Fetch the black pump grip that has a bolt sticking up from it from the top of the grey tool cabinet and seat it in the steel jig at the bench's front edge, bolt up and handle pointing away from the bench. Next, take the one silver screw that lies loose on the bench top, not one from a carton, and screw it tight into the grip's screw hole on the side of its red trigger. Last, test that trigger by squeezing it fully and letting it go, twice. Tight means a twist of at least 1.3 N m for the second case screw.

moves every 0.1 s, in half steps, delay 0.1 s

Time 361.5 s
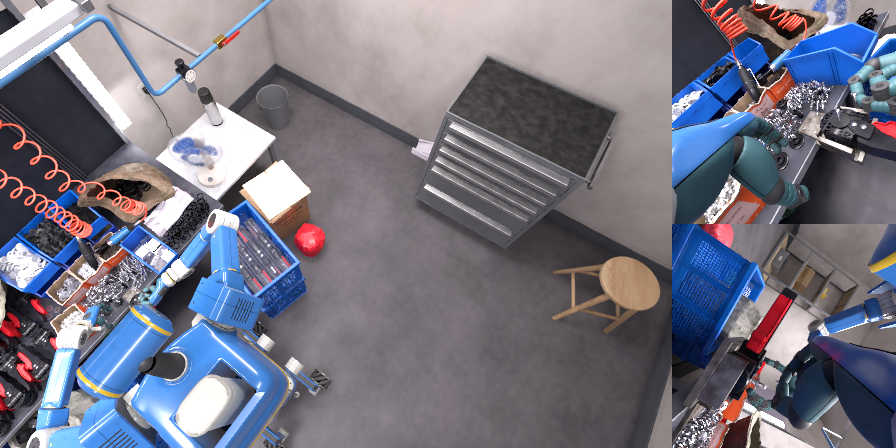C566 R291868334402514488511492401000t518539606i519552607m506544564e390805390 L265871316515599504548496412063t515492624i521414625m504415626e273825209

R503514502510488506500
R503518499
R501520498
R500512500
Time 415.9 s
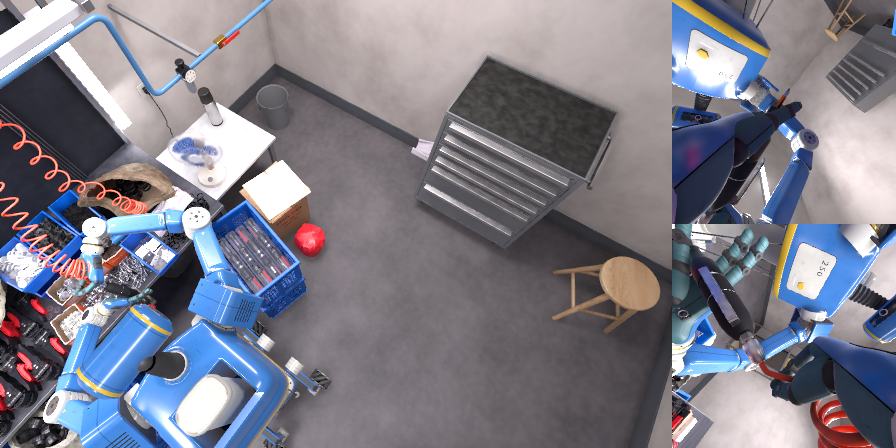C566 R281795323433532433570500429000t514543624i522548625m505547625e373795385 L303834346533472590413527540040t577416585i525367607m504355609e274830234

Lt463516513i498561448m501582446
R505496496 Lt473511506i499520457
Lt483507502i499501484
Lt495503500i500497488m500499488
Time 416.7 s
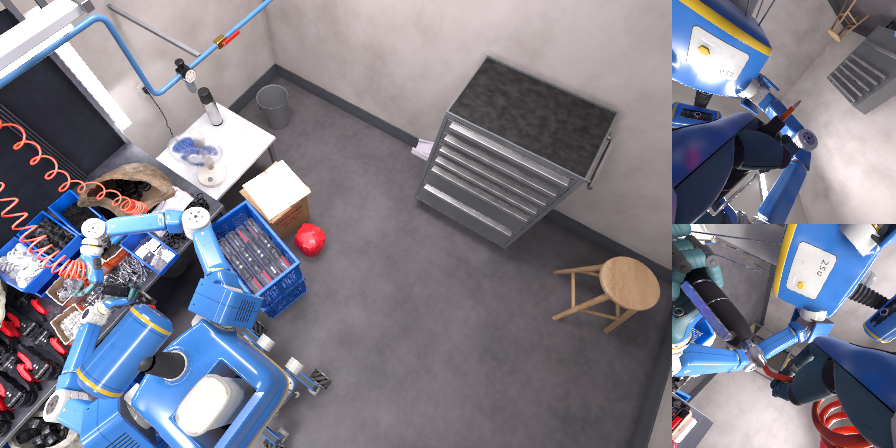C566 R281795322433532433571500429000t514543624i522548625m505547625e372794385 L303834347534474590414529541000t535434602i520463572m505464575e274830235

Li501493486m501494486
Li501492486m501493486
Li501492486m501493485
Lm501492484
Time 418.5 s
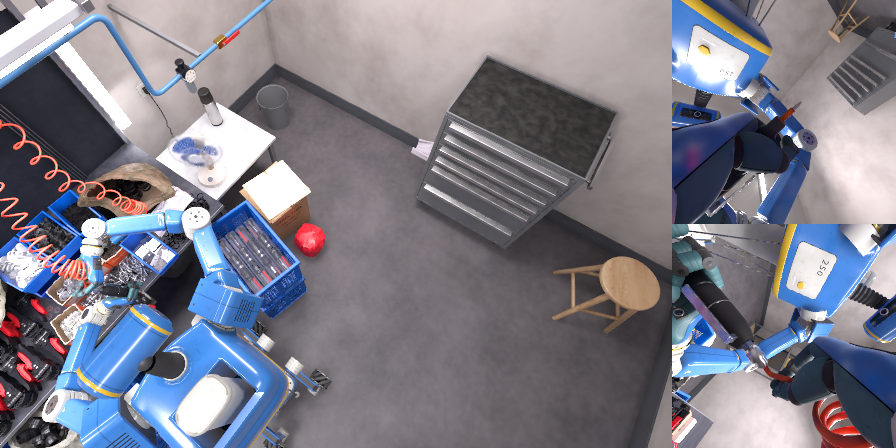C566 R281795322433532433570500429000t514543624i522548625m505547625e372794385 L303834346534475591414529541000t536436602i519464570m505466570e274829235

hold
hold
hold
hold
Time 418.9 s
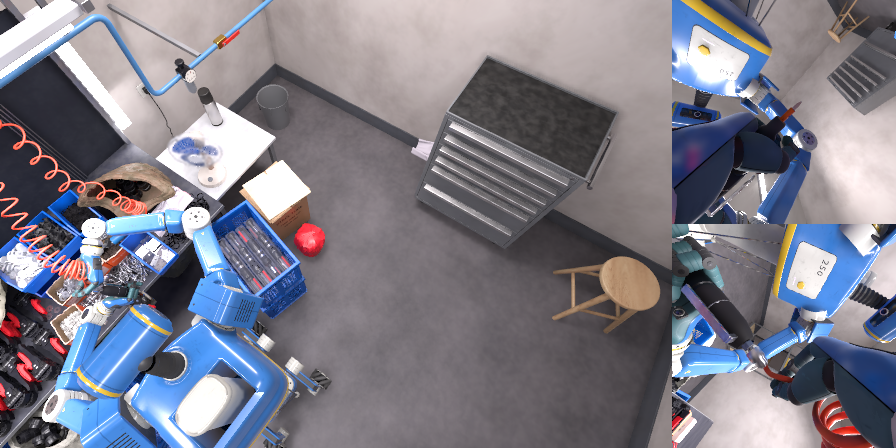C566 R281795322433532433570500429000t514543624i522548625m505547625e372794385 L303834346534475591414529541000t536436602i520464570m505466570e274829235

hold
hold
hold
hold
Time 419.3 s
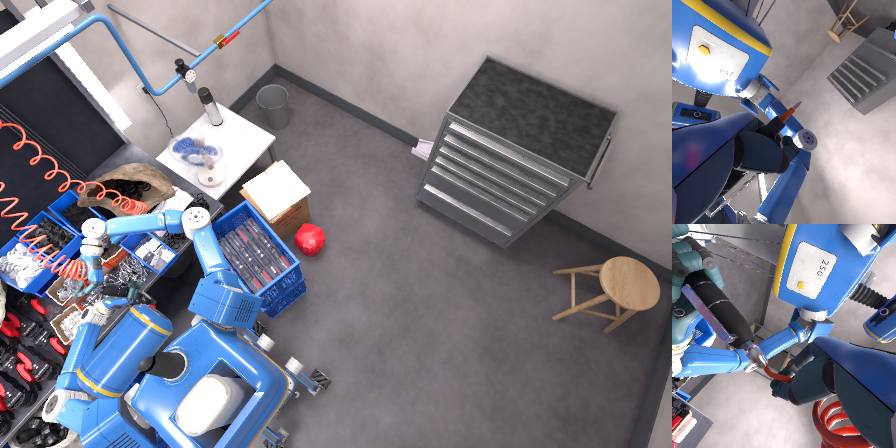C566 R281795322433532433570500429000t514543624i522548625m505547625e372794385 L303834346534475591413529541000t536436602i520464570m505466570e274829235

hold
hold
hold
hold
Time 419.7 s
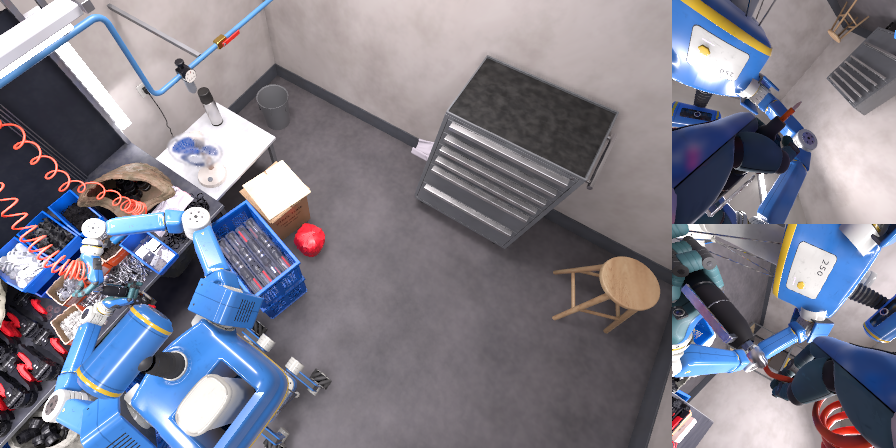C566 R281795322433532433570500429000t514543624i522548625m505547625e372794385 L303834346534475591413529541000t536436602i520464570m505466570e274829235

hold
hold
hold
hold
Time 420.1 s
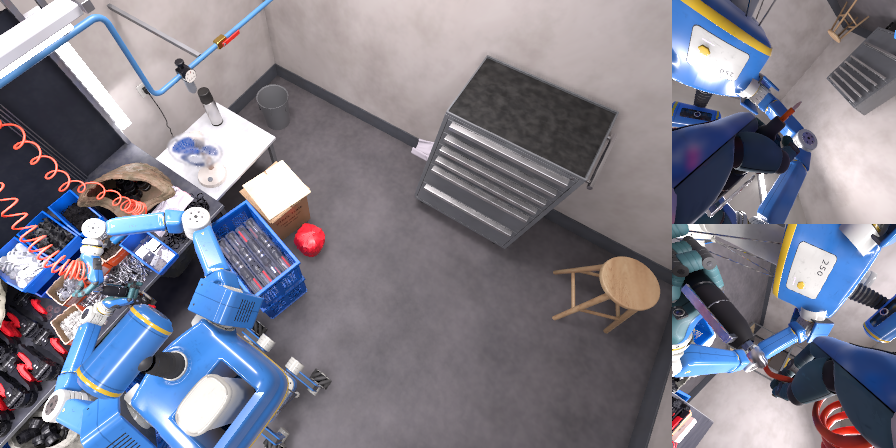C566 R281795322433532433570500429000t514543624i522548625m505547625e372794385 L303834346534475591413529541000t536436602i520464570m505466570e274829235

hold
hold
hold
hold
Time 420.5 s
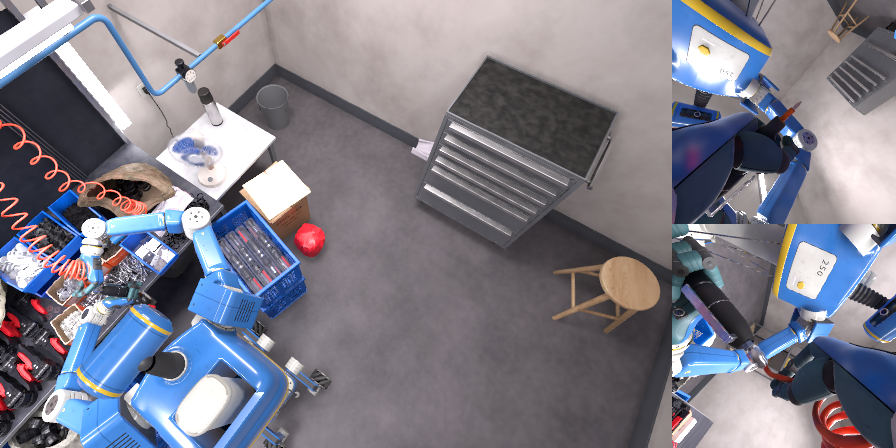C566 R281795322433532433570500429000t514543624i522548625m505547625e372794385 L303834346534475591413529541000t536436602i520464570m505466570e274829235

hold
hold
hold
hold
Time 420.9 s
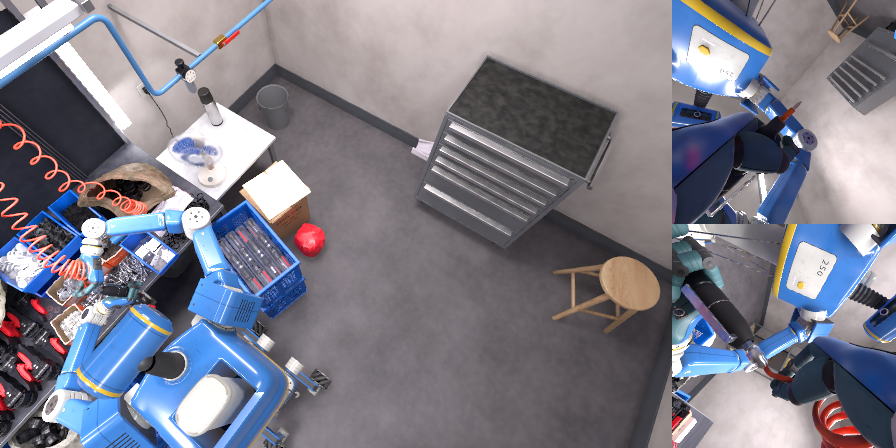C566 R281795322433532433570500429000t514543624i522548625m505547625e372794385 L303834346534475591413529541000t536436602i520464570m505466570e274829235

hold
hold
hold
hold
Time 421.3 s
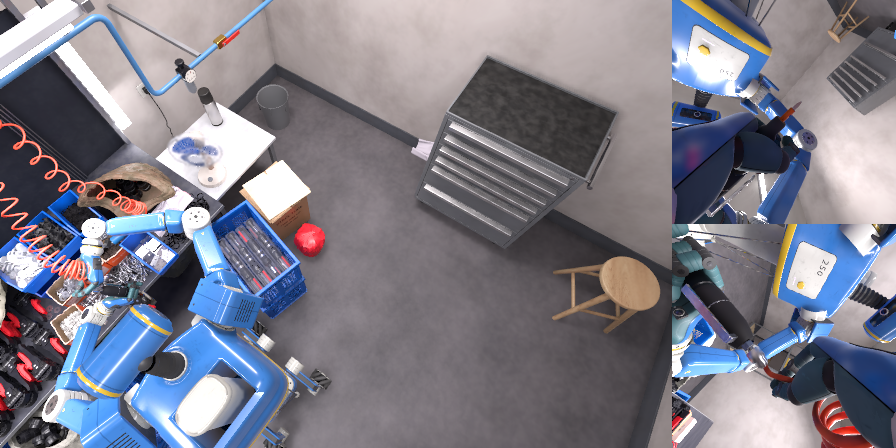C566 R281795322433532433570500429000t514543624i522548625m505547625e372794385 L303834346534475591413529541000t536436602i520464570m505466570e274829235

hold
hold
hold
hold
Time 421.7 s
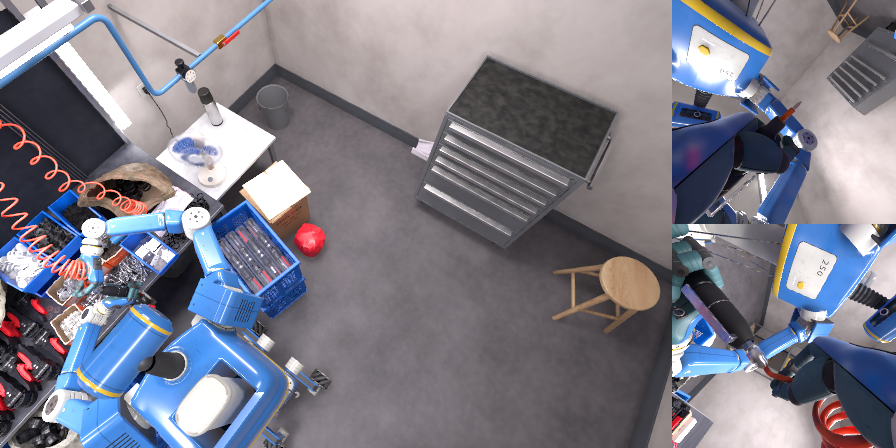C566 R281795322433532433570500429000t514543624i522548625m505547625e372794385 L303834346534475591413529541000t536436602i520464570m505466570e274829235

hold
hold
hold
hold
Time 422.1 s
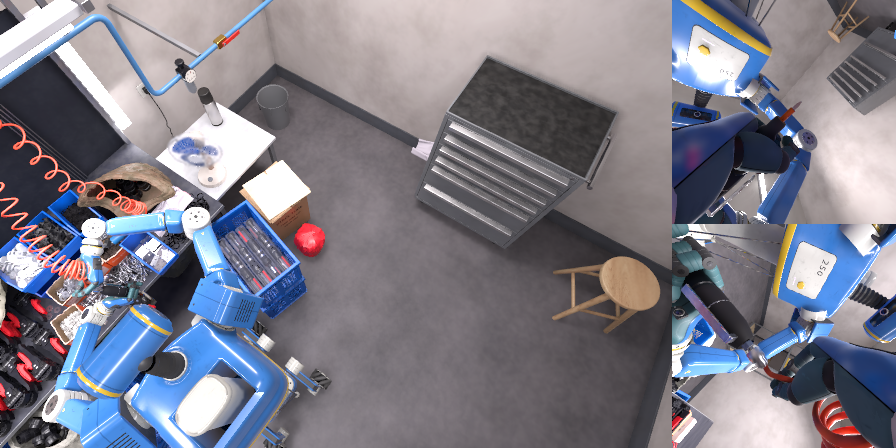C566 R281795322433532433570500429000t514543624i522548625m505547625e372794385 L303834346534475591413529541000t536436602i520464570m505466570e274829235

hold
hold
hold
hold
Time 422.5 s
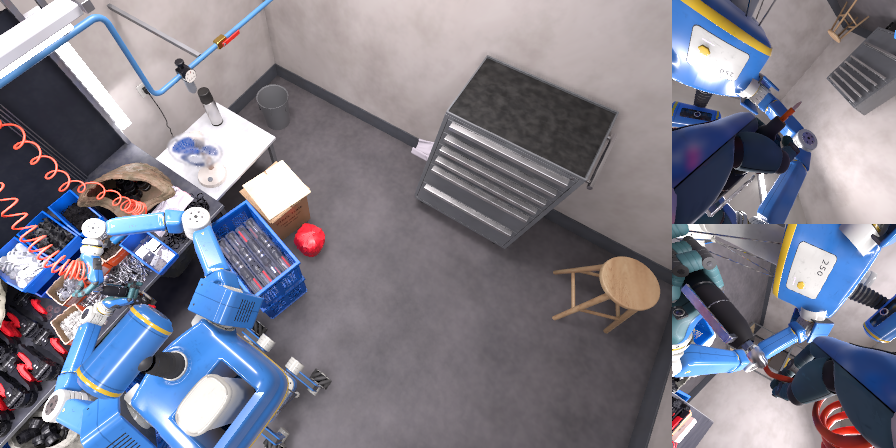C566 R281795322433532433570500429000t514543624i522548625m505547625e372794385 L303834346534475591413529541000t536436602i520464570m505466570e274829235

hold
hold
hold
hold
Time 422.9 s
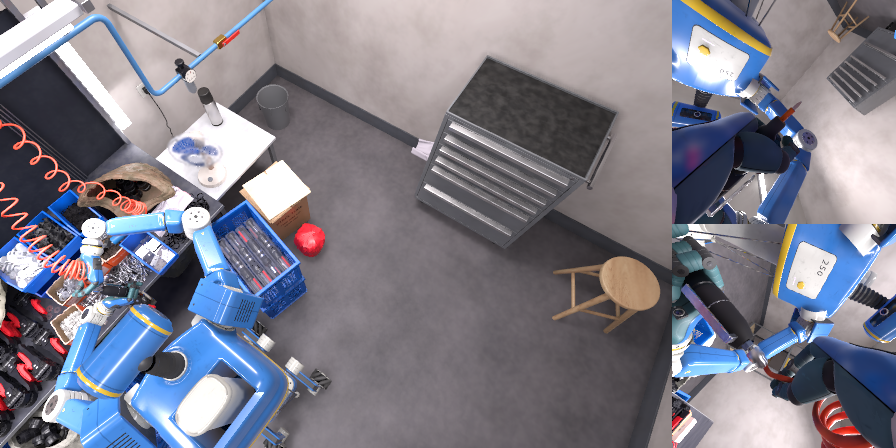C566 R281795322433532433570500429000t514543624i522548625m505547625e372794385 L303834346534475591413529541000t536436602i520464570m505466570e274829235

hold
hold
hold
hold
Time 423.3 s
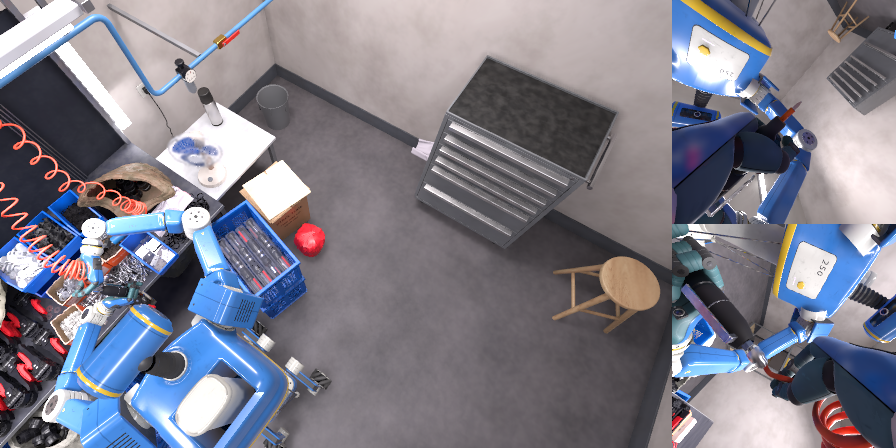C566 R281795322433532433570500429000t514543624i522548625m505547625e372794385 L303834346534475591413529541000t536436602i520464570m505466570e274829235

hold
hold
hold
hold
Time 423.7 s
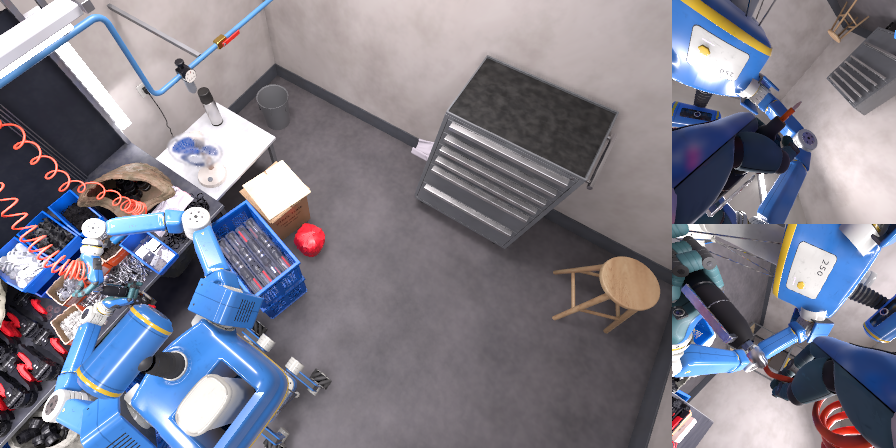C566 R281795322433532433570500429000t514543624i522548625m505547625e372794385 L303834346534475591413529541000t536436602i520464570m505466570e274829235

hold
hold
hold
hold
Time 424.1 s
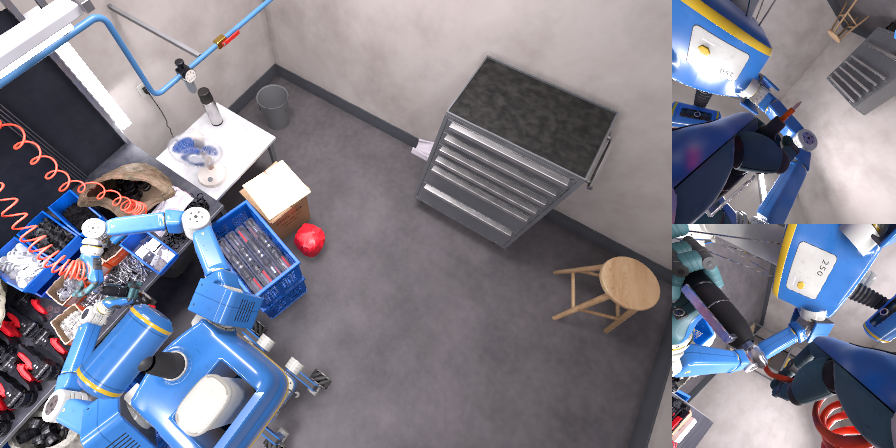C566 R281795322433532433570500429000t514543624i522548625m505547625e372794385 L303834346534475591413529541000t536436602i520464570m505466570e274829235

hold
hold
hold
hold
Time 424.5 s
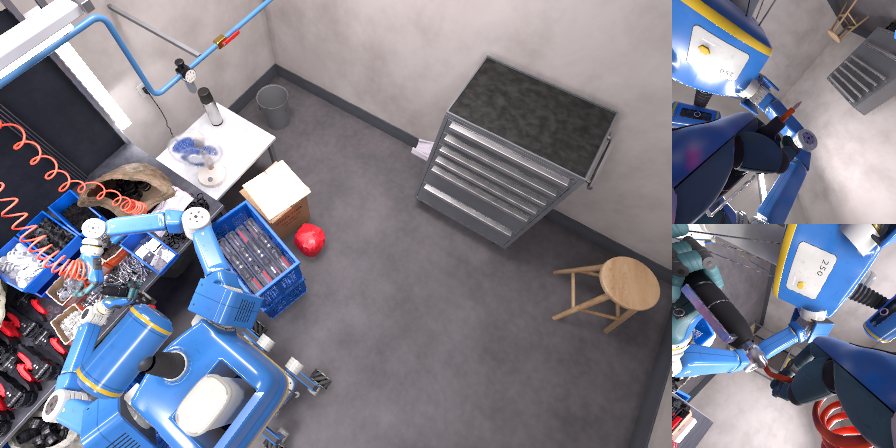C566 R281795322433532433570500429000t514543624i522548625m505547625e372794385 L303834346534475591413529541000t536436602i520464570m505466570e274829235

hold
hold
hold
hold
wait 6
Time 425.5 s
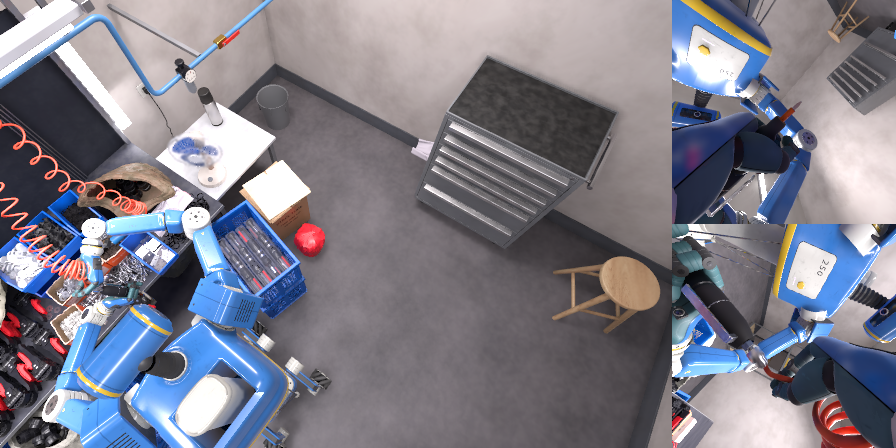C566 R281795322433532433570500429000t514543624i522548625m505547625e372794385 L303834346534475591413529541000t536436602i520464570m505466570e274829235

hold
hold
hold
hold
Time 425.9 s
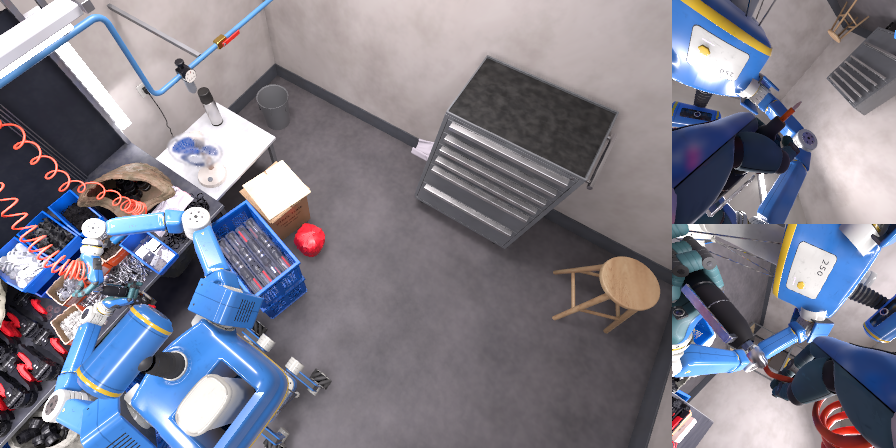C566 R281795322433532433570500429000t514543624i522548625m505547625e372794385 L303834346534475591413529541000t536436602i520464570m505466570e274829235

hold
Li501491486
hold
hold
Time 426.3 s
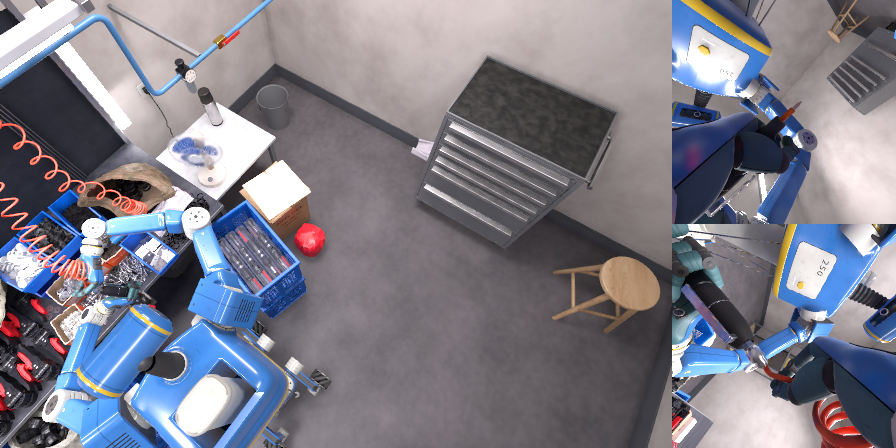C566 R281795322433532433570500429000t514543624i522548625m505547625e372794385 L303834346534475591413529541000t536436602i520464570m505466570e274829235

hold
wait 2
Lm501491484
hold
hold
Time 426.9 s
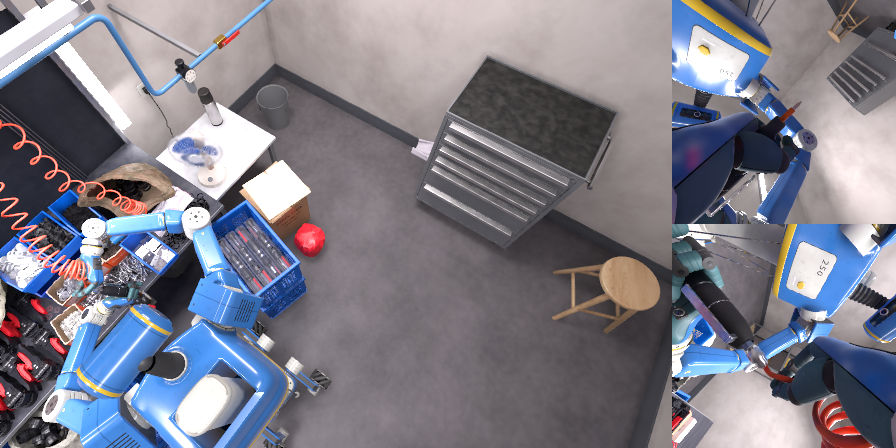C566 R281795322433532433570500429000t514543624i522548625m505547625e372794385 L303834346534475591413529541000t536436602i520464570m506466570e274829235

hold
hold
hold
hold
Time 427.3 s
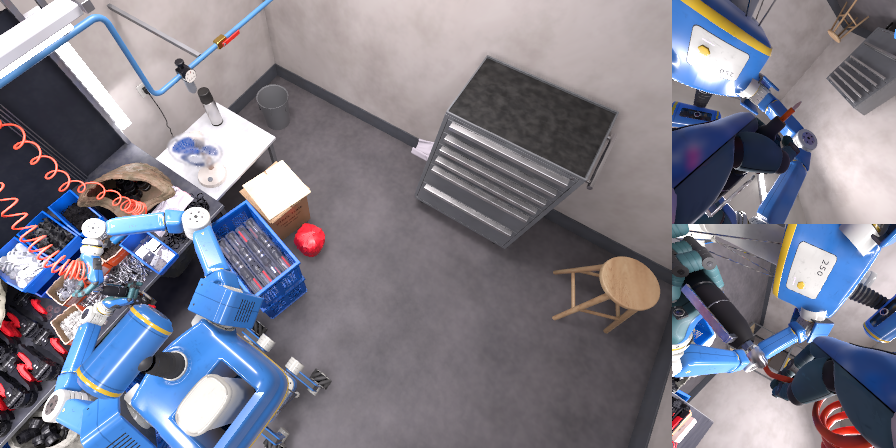C566 R281795322433532433570500429000t514543624i522548625m505547625e372795385 L303834346534475591413529541000t536436602i520464570m506466570e274829235

Lm501491485
hold
hold
hold
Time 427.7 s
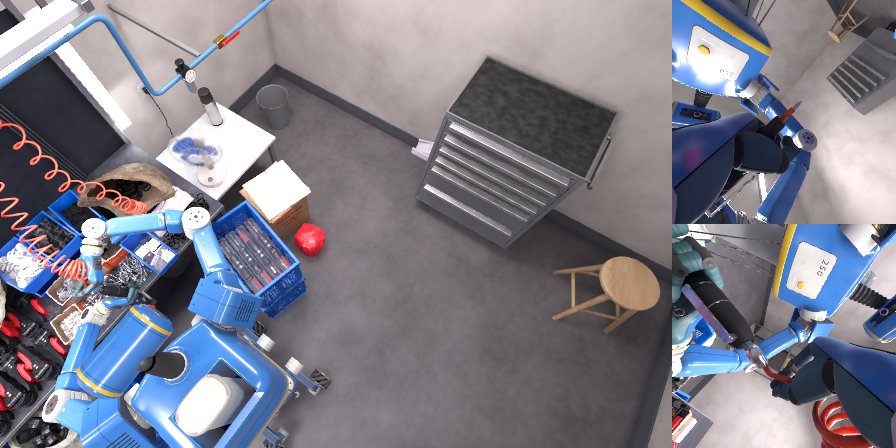C566 R281795322433532433570500429000t514543624i522548625m505547625e372795385 L303834346534475591413529541000t536436602i520464570m506466570e274829235

hold
Lm500491485
hold
hold
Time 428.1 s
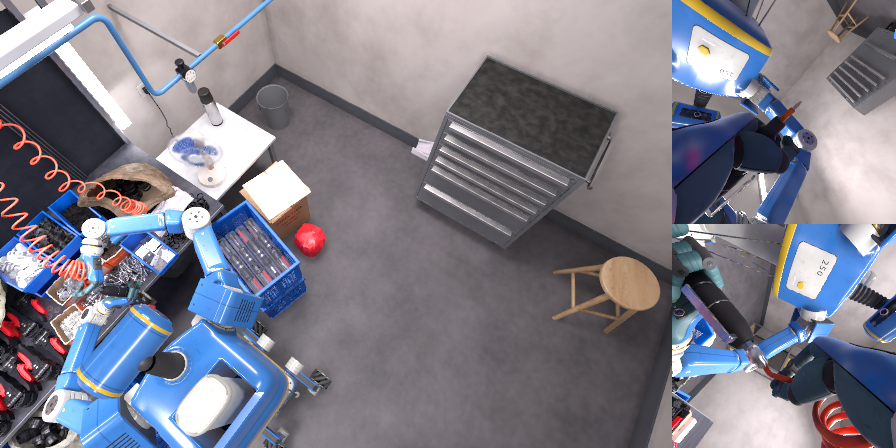C566 R281795322433532433570500429000t514543624i522548625m505547625e372795385 L303834346534475591413529541000t536436602i520464570m506466570e274829235

hold
hold
hold
hold
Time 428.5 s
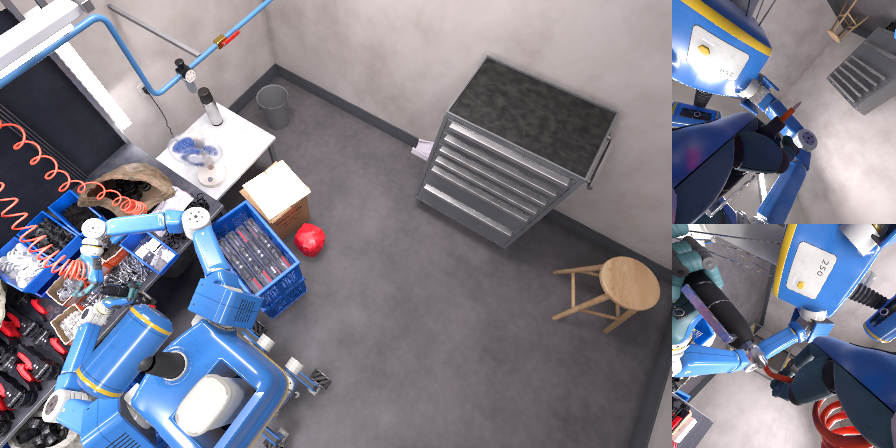C566 R281795322433532433570500429000t514543624i522548625m505547625e372794385 L303834346534475591413529541000t536436602i520464570m506466570e274829235

hold
hold
hold
hold
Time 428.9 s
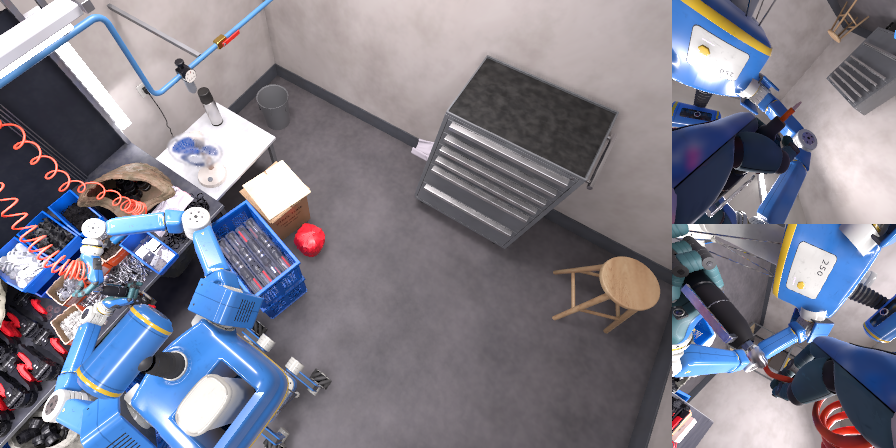C566 R281795322433532433570500429000t514543624i522548625m505547625e372794385 L303834346534475591413529541000t536436602i520464570m506466570e274829235

hold
hold
hold
hold
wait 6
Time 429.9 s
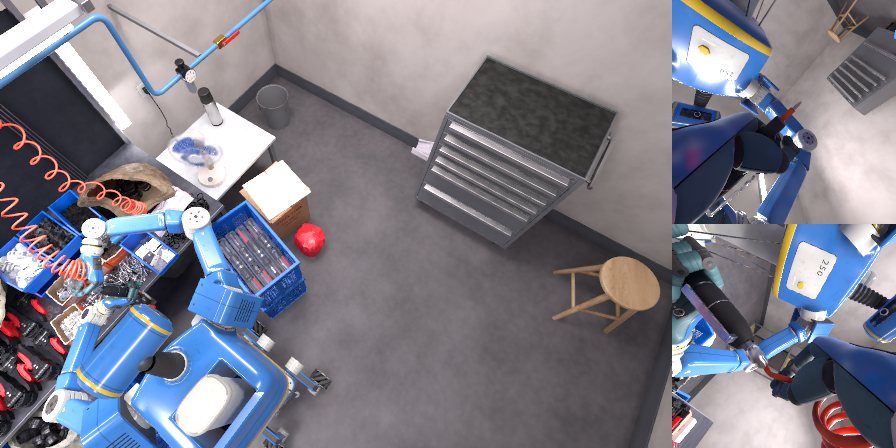C566 R281795322433532433570500429000t514543624i522548625m505547625e372794385 L303834346534475591413529541000t536436602i520464570m506466570e274829235

hold
hold
hold
hold
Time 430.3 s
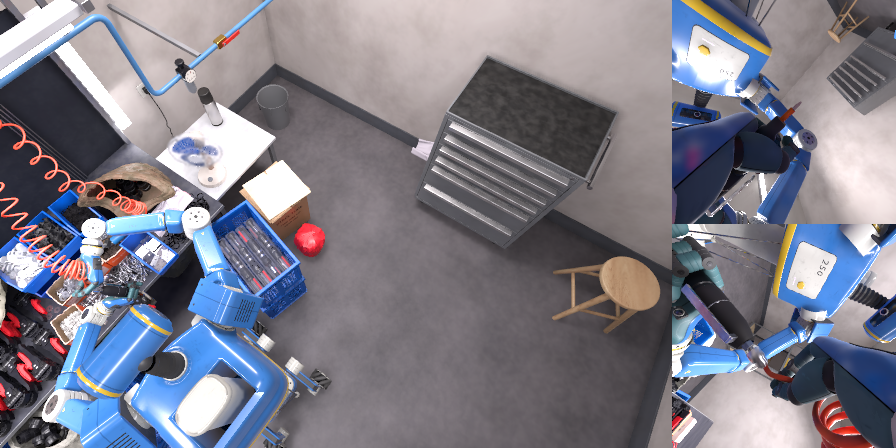C566 R281795322433532433570500429000t514543624i522548625m505547625e372794385 L303834346534475591413529541000t536436602i520464570m506466570e274829235

Lm500491486
hold
hold
hold
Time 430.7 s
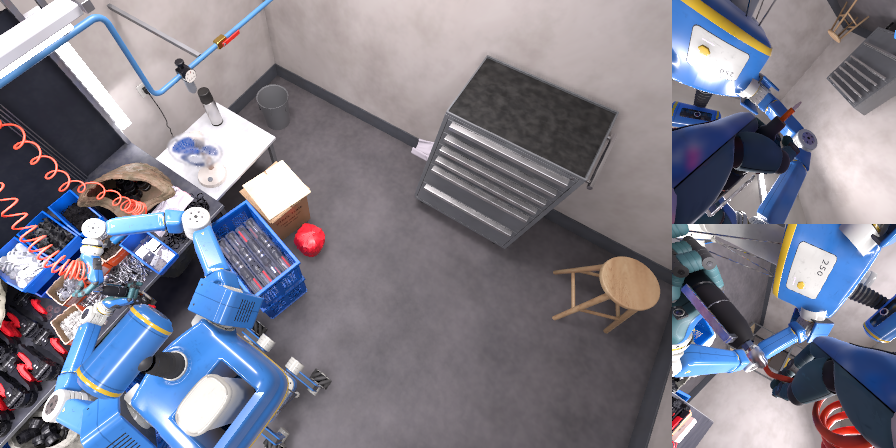C566 R281795322433532433570500429000t514543624i522548625m505547625e372794385 L303834346534475591413529541000t536436602i520464570m505466570e274829235

hold
hold
hold
hold
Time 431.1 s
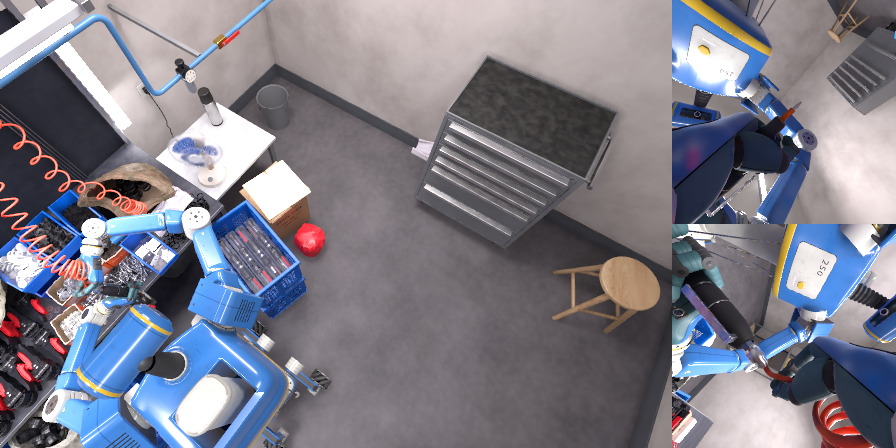C566 R281795322433532433570500429000t514543624i522548625m505547625e372794385 L303834346534475591414529541000t536436602i520464570m505466570e274829235

hold
hold
hold
hold
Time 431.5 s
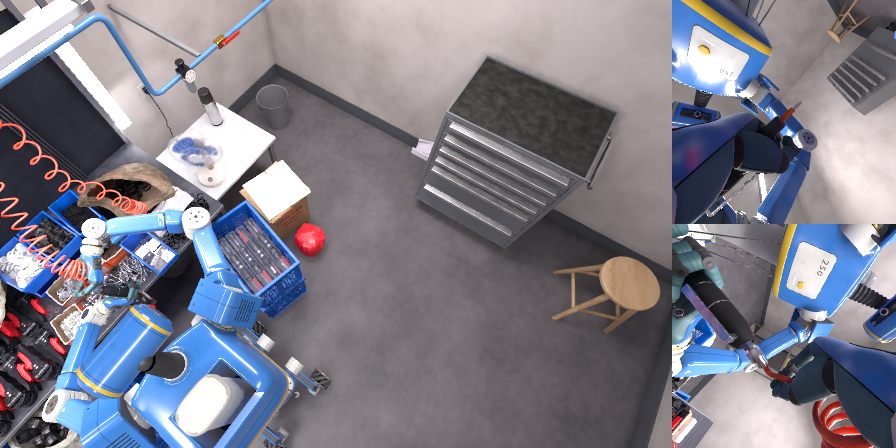C566 R281795322433532433570500429000t514543624i522548625m505547625e372794385 L303834346534475591414529541000t536436602i520464570m505466570e274829235

hold
hold
hold
hold
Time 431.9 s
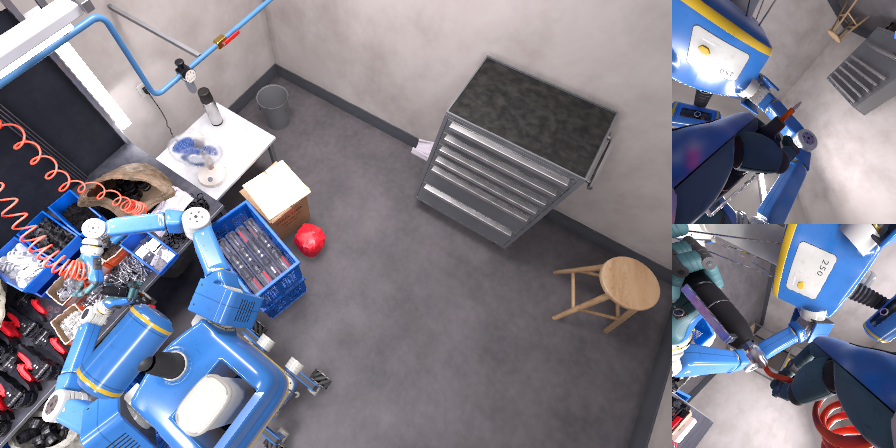C566 R281795322433532433570500429000t514543624i522548625m505547625e372794385 L303834346534475591414529541000t536436602i520464570m505466570e274829235

hold
hold
hold
hold
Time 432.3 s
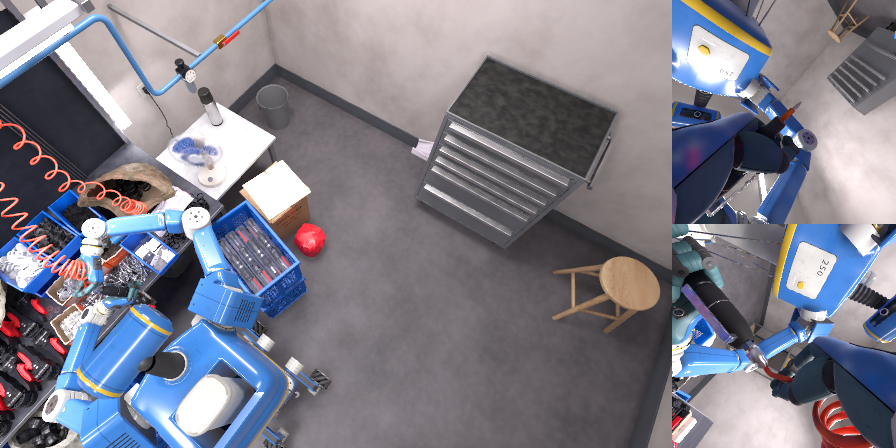C566 R281795322433532433570500429000t514543624i522548625m505547625e372794385 L303834346534475591414529541000t536436602i520464570m505466570e274829235

hold
hold
Rt503519492i498489495m500496497
Rt502499499i500506501m499515503
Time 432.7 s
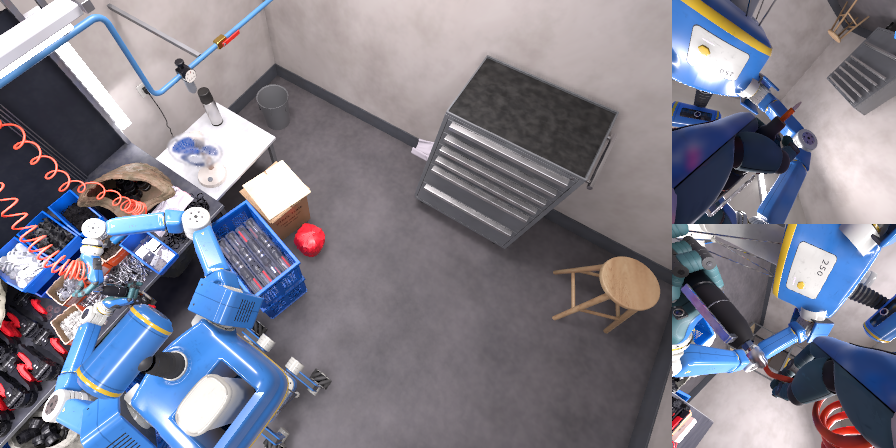C566 R281795322433532433570500429000t514543624i522548625m505547625e372794385 L303834346534475591414529541000t536436602i520464570m505466570e274829235

Rt501474501i501527502m499533503
Rt501467501i499538500m500537500
Rt501470501i499528500m500524499
Rt500480499i498518498m500512497
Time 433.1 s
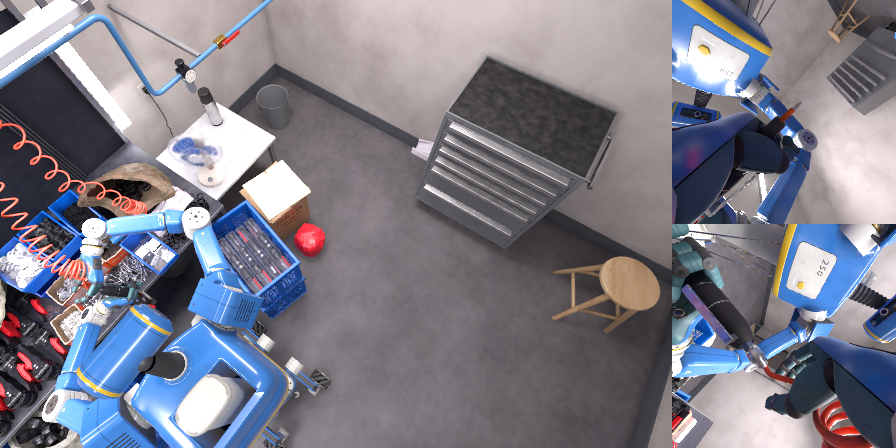C566 R281795322433532433570500429043t515520625i523577627m504579627e372795385 L303834346534475591414529541000t536436602i520464570m505466570e274829235

Rt500490499m500506499
Rm500504499
hold
hold
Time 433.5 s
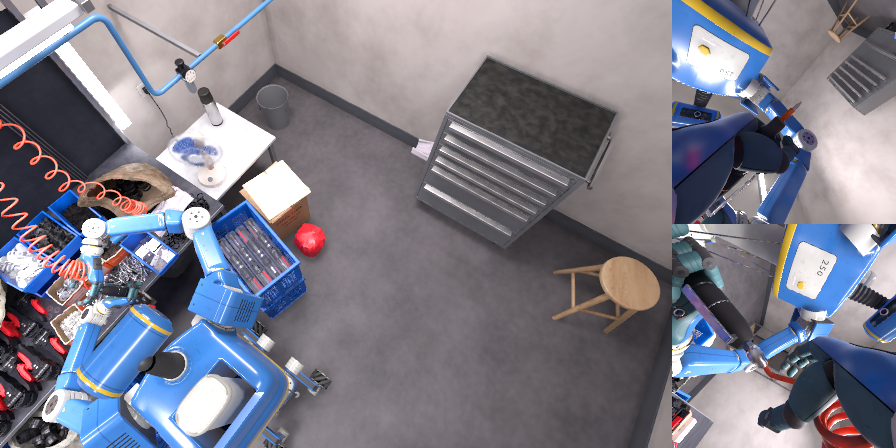C566 R281795322433532433570500429066t515506624i521587625m504587626e372795385 L303834346534475591414529541000t536436602i520464570m505466570e274829235

Lm501491487
hold
hold
R504496498
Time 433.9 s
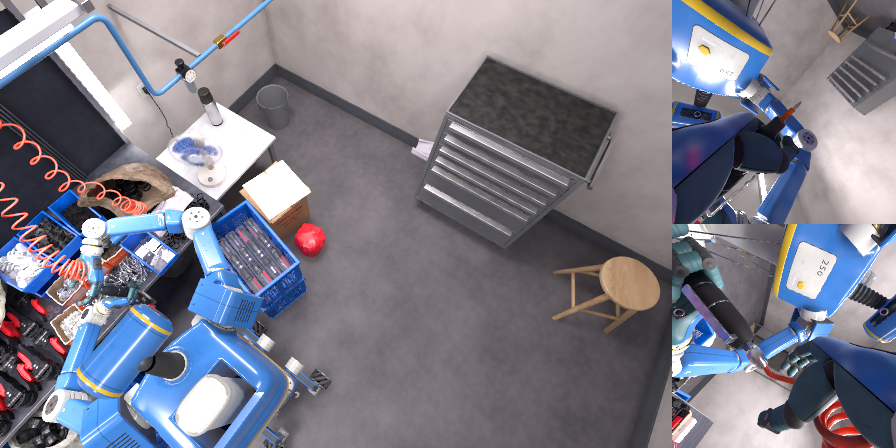C566 R281795322433532433570500429066t515506624i521588625m504588625e372795385 L303834346534475591414529541000t536436602i520464570m506466570e274829235

R505498499
R506498501
R507500504504502498500
R510504506
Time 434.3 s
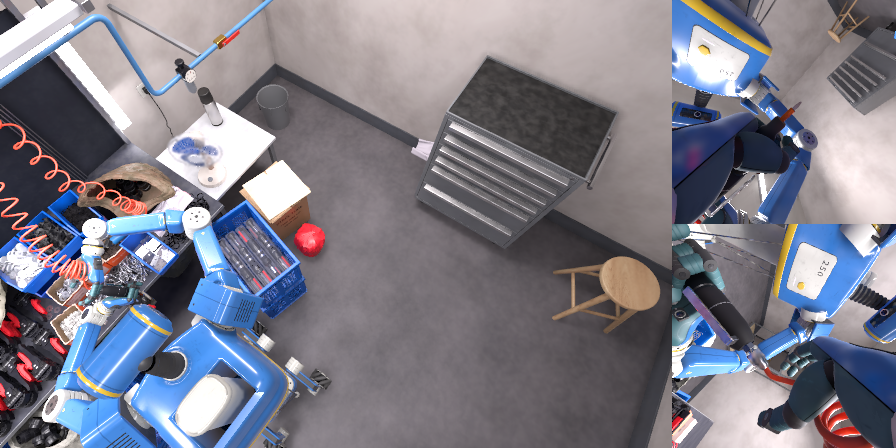C566 R282796323433533434570500429066t515506624i521588625m504588625e373795385 L303834346534475591414529541000t536436602i520464570m506466570e274829235

R514506508502504497500 L501496498502498501500
R514508511 L501498498501496503500
R516510512503502499500 L499500497500496504500m500491487
R518514513502502501500 L498502499499494506500
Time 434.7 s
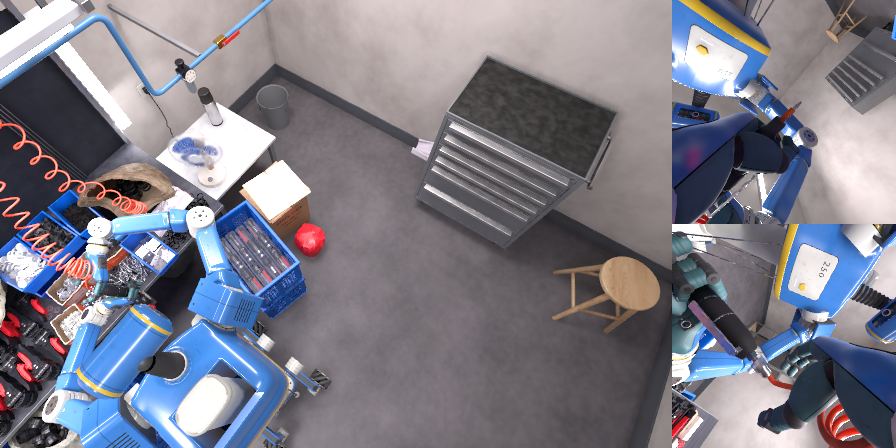C566 R283798325432533435569499427066t515506624i521588625m504588625e376796386 L303834347533476591413529539000t536436602i520464570m506466570e274829235

R519516516 L496502500499492506500
R520520517499500502500 L496504500498490508500
R520524517 L494506499497490510500
R519530516499500502500 L494510499497488510500
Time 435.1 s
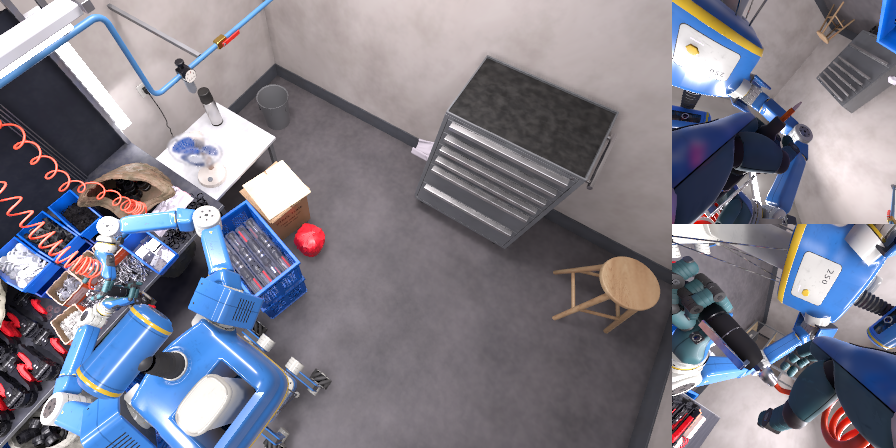C566 R287803329430532436568500426066t515506624i521588625m504588625e380798388 L301836347529479593409525534000t536436602i520464570m506466570e273829233

R518532513498498503500 L493510500494488510500
R518534513497498505500 L493510500493488512500
R516536512 L492512502493486512500
R515536509498498503500 L492512502493486512500m499490487
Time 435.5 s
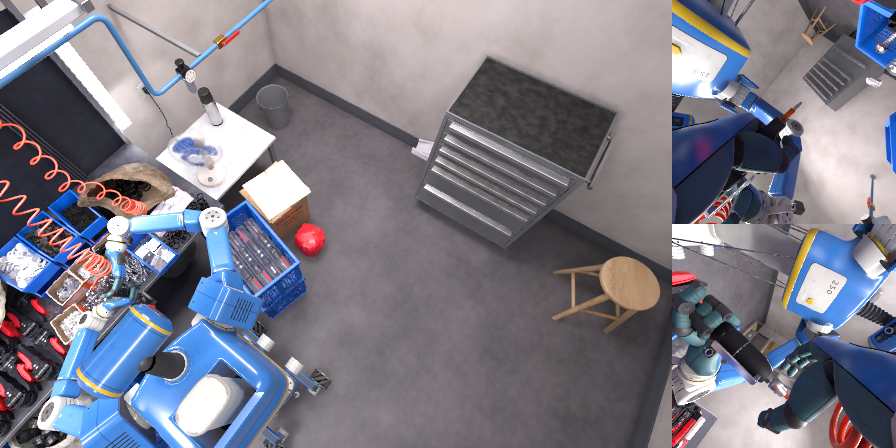C566 R290810332430529435568501427066t515506624i521588625m504588625e385803389 L299840348522484596405520525000t536436602i520464570m506466570e273828230

R512536507497498505500 L492512502493486512500
R510538506497500505500 L491512499493486512500
R510540506498500503500 L491512499493488512500
R509538505498498503500 L491510499493488512500
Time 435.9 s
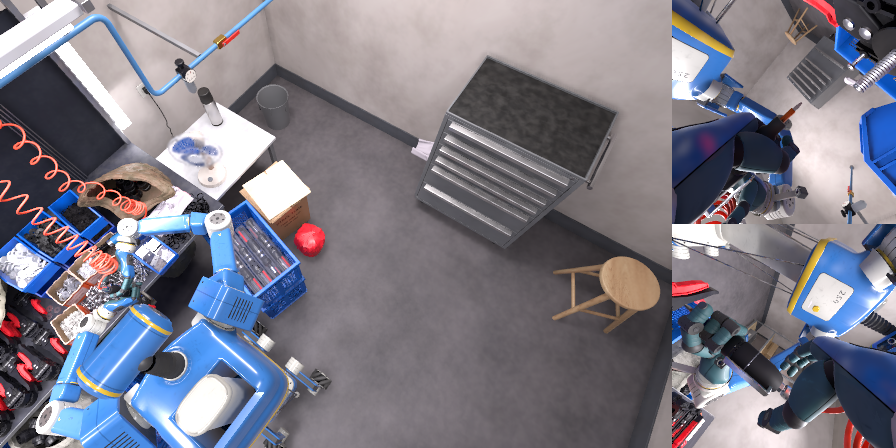C566 R292819334429525434569501427066t515506624i521588625m504588625e388808389 L296844349513489599402513514000t536436602i520464570m505466569e272828227

R507538504498498503500 L493512500493488512500
R507536504498500503500 L494512499493488512500
R505536503498502503500t500505500i500495500m500495500 L496510500494490510500m500490488
R505532503 L496508500493492508500
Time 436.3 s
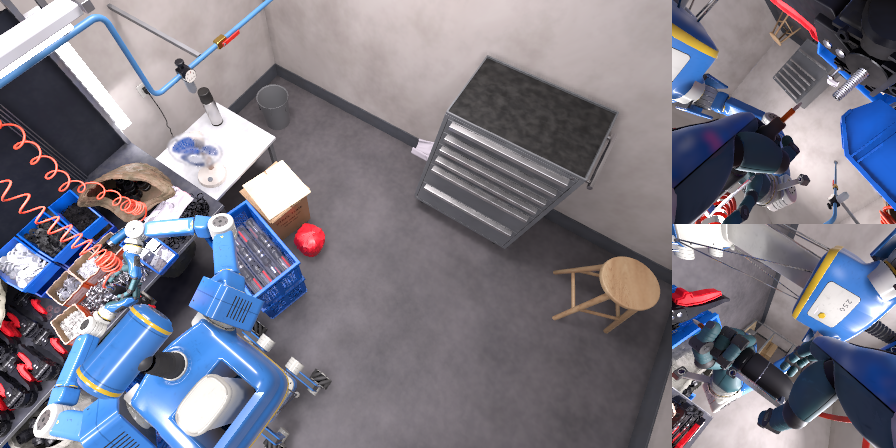C566 R293827336429522433569502428066t515506624i521587625m504588625e390813388 L294848349505493600400506505000t536436602i520464570m505466570e272828224

R504530500497500501500t500503500i500498500m500499500 L497508501494494506500
R502528501498502499500t500509500i500495500m500498500 L497506501496494507500
R502524501t500502500i500498500 L500504500
R503518499501504498500t500507500i500494500m500496500 L501502498m501490488
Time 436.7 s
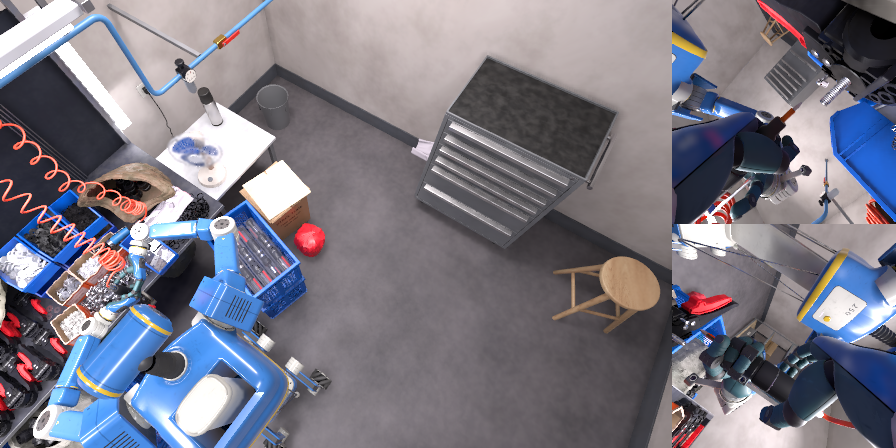C566 R293835336428521433568501427053t516514624i521581625m504583626e391818386 L292851350500496600400502500000t536436602i520464570m505466570e272828223

R504514498t500497500i500501500m500499500 L501500498
R503512499 L503498499
R503508499500502500500 L503496499
hold
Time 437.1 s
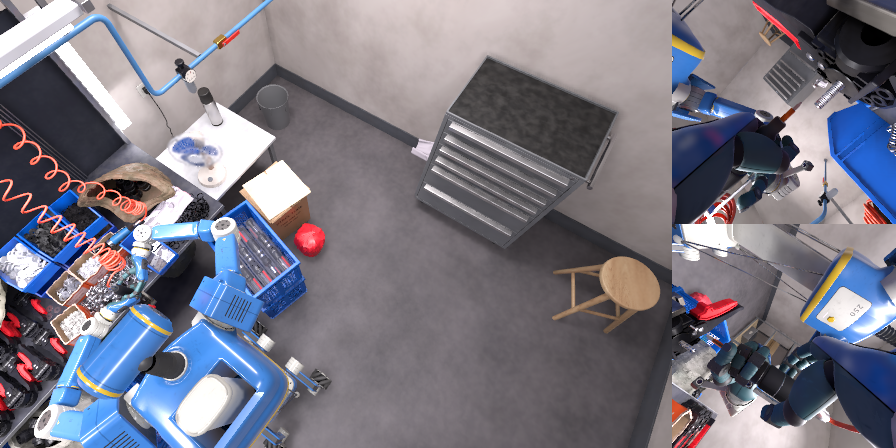C566 R293838337428522435567500426054t515513624i521581625m504582626e391819386 L292852350500496600400502500000t536436602i520464570m506466570e272828224

L502496497
hold
hold
Lm500490488
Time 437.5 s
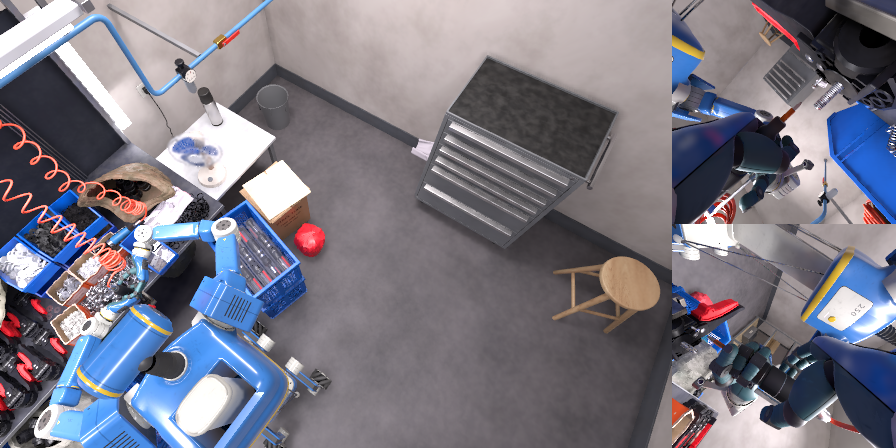C566 R293838337427522435567500425055t515512624i521582625m504582626e392819386 L292852350500496600400502500000t536436602i520464570m506466570e272828224

hold
hold
hold
R502498497 L501492498
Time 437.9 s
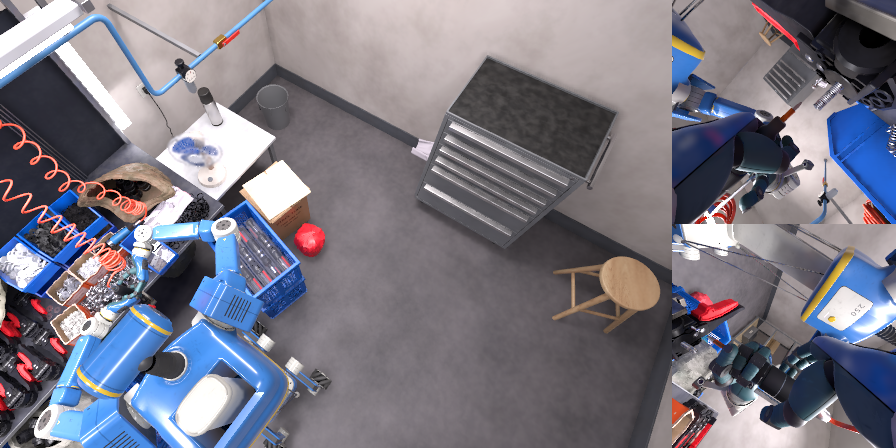C566 R293838337427522435567500425055t515512624i521582625m504582626e392819386 L292852350500496600400502500000t536436602i520464570m506466570e272828224

hold
Lm499490488
R501496498
hold
